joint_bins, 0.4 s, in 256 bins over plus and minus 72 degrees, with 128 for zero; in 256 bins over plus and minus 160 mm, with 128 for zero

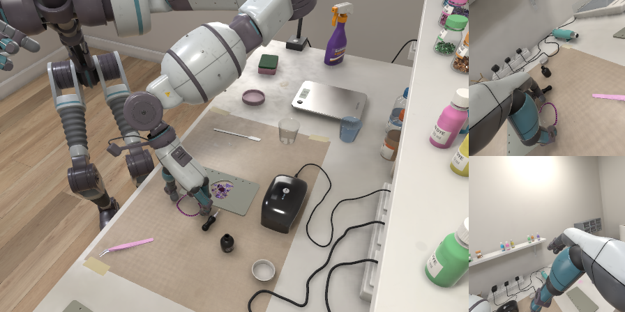R joints 98 35 -22 139 -127 85 -96, 612 -26 440, 29 76 -58, 92 -7 38, 119, tips 21 -14 152, 30 130 154, 6 130 155. L joints -37 134 58 127 56 -86 124, 663 192 16, -1 -1 -100, -79 -62 1, 41, tips 21 -15 149, 21 -100 149, 9 -54 93. Torso joints 276. Camera 1212 105 700, -67 25 -69, 35 94 0

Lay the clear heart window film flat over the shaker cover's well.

128 128 128 128 128 128 128 255 128 128 128 128 128 128 128 128 128 128 128 128 128 128 128 128 72 130 124 120 130 134 119 128 128 128 128
